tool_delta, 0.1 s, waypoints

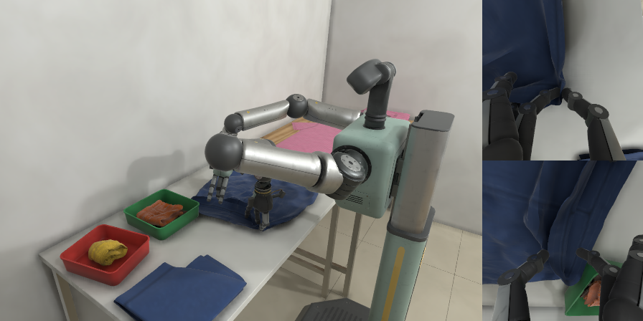R -85 692 1206, -12 99 -10, -18 -12 -98, 43, tips 0 -31 145, 23 103 129, 0 30 147, -23 103 129. L 72 732 1034, -2 100 5, 38 5 -92, 0, tips 0 7 146, 23 -78 145, 0 -10 148, -23 -78 145. Base. Camera 764, 0 41 91, 100 0 0

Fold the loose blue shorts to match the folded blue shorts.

R510499505498502515501t500500500i500500500m500500500r500500500 L500501500499500500500t500473484i500500500m500540473r500500500 B500500500
